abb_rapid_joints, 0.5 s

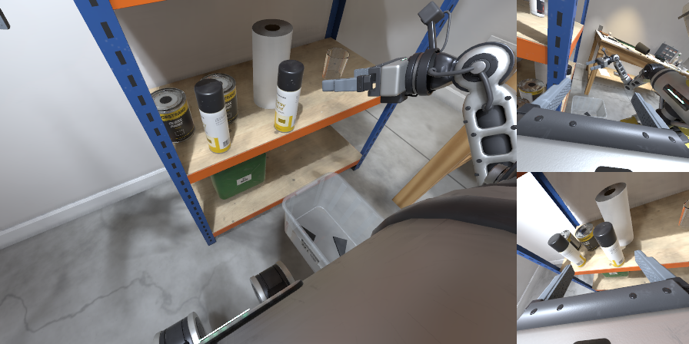R joints -19 34 47 127 -105 70 -11, 393 -402 755, 85 27 -46, 21 -96 -19, 110. L joints 52 29 -15 95 -59 89 -35, 427 91 932, -19 -97 -15, -97 17 14, 110. Torso joints 161. Camera 104 -35 1024, 51 -28 -81, -49 -87 0
T_ROB_R: MoveAbsJ [-18.7,34.5,46.9,127.2,-104.7,69.9,-11.0], vmax, fine, tool0;
T_ROB_R: g_MoveTo 110.0;
T_ROB_L: MoveAbsJ [51.6,28.7,-15.0,94.7,-58.9,88.6,-34.6], vmax, fine, tool0;
T_ROB_L: g_MoveTo 110.0;
Set_torso [161.0];

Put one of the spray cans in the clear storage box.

T_ROB_R: MoveAbsJ [-14.4,39.2,25.6,121.7,-127.0,67.1,-6.2], vmax, fine, tool0;
